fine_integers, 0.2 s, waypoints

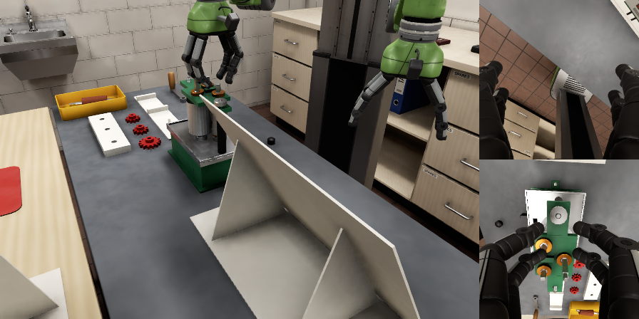R 574 -9 1101, 0 0 -100, 96 -28 0, 33, tips 19 -24 147, 18 24 147, -18 25 147, -18 -24 147. L 455 338 1059, 0 0 -100, 32 -95 0, 126, tips 18 74 147, 18 -74 147, -18 -74 147, -18 74 147. Base. Camera 1094 508 1345, -65 -56 -52, -65 76 -1
57351,-856,110105,25133,18810,34,3277,1862,-2438,14699,1842,2439,14689,-1842,2467,14669,-1842,-2444,14686,45515,33765,105885,30982,5074,-47,12610,1842,7400,14657,1842,-7408,14653,-1842,-7408,14653,-1842,7408,14654,0,0,0

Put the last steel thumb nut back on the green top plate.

56241,-5568,112191,22345,22062,25,3284,1863,-2454,14696,1842,2480,14685,-1842,2524,14665,-1842,-2484,14681,45503,33740,105905,30998,5076,-40,12610,1842,7401,14657,1842,-7408,14653,-1842,-7408,14653,-1842,7408,14653,-6,-1,0
